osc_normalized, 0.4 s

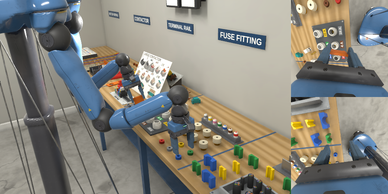R 506 -348 1008, 5 -1 -100, -92 -38 -4, 62. L 368 126 1043, 27 -8 -96, -96 -1 -27, 53. Base. Camera 308 -1271 1623, 7 92 -38, 99 -11 -8

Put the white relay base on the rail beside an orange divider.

[0.002, -0.002, -0.001, 0.000, 0.000, 0.000, -0.31, 0.001, -0.004, -0.001, -0.001, 0.007, 0.000, 0.08, -0.033, 0.085, 0.016]
